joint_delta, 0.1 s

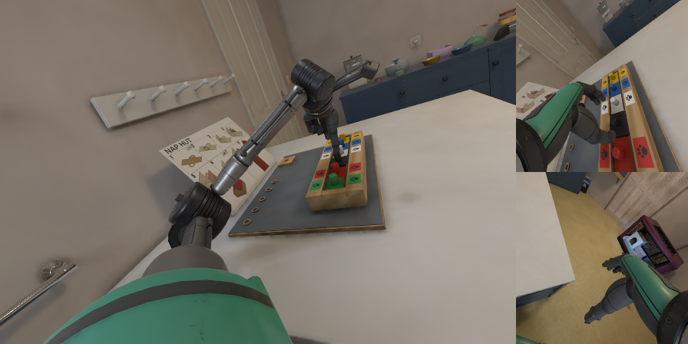R joints 144 27 -63 101 -92 114 -109, 475 -43 259, 0 0 -100, 100 0 0, 96, tips 15 -12 123, 21 106 124, 4 106 125, -13 107 122, -28 104 102. L joints 100 87 -50 102 46 -97 61, 540 578 115, 10 21 -97, -49 -84 -23, 64, tips 15 -5 124, 24 -85 126, 7 -84 125, -10 -40 65, -22 -39 59. Torso joints 62. Base. Head 72 11. Camera 217 89 291, 20 93 -30, 87 -31 -38

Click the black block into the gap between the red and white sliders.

L545446537455470440435496t500496500i500500500m500500500r500500501l500500500 B500500500
